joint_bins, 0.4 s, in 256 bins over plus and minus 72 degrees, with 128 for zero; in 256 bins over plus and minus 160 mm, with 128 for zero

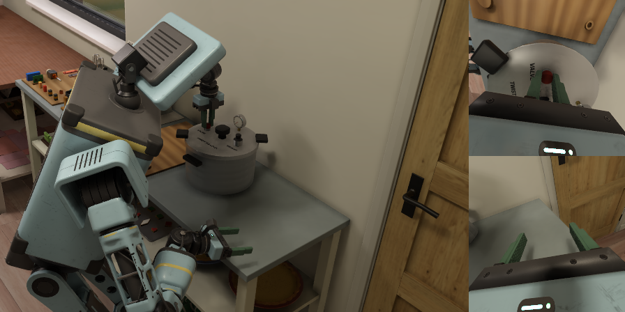R joints 45 37 -77 126 -45 -64 -99, 430 -67 64, 93 29 -20, 30 -96 -2, 86. L joints 115 91 -86 119 93 -95 149, 365 466 197, 1 0 -100, 86 51 1, 21. Torso joints 437. Base. Camera 171 -1315 1082, 15 86 -49, 99 -13 7

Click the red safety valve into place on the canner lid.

128 128 128 128 128 128 128 199 128 128 128 128 128 128 128 92 128 128 128 128
